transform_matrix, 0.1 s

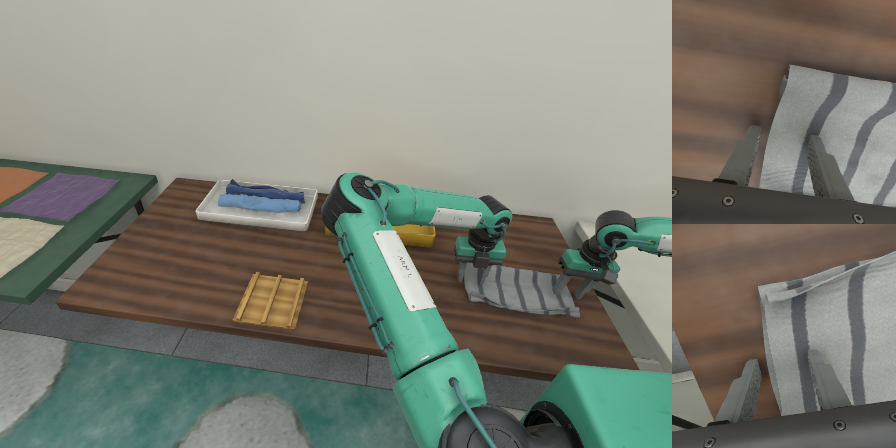R 562 -159 18, 0 6 -100, 8 100 6, 45. L 582 87 19, -1 -6 -100, -9 -99 6, 45. Base. Camera -92 421 698, 78 4 -62, 8 -100 4
right matrix: -0.997 0.082 -0.002 0.562 0.081 0.995 0.057 -0.159 0.007 0.056 -0.998 0.018; gripper: 0.045
left matrix: 0.996 -0.087 -0.011 0.582 -0.087 -0.994 -0.062 0.087 -0.005 0.063 -0.998 0.019; gripper: 0.045
base: 0.000 0.000 0.000

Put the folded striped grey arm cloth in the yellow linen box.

right matrix: -0.997 0.081 -0.002 0.562 0.081 0.995 0.056 -0.158 0.006 0.056 -0.998 0.013
left matrix: 0.996 -0.087 -0.010 0.582 -0.087 -0.994 -0.062 0.088 -0.005 0.062 -0.998 0.014
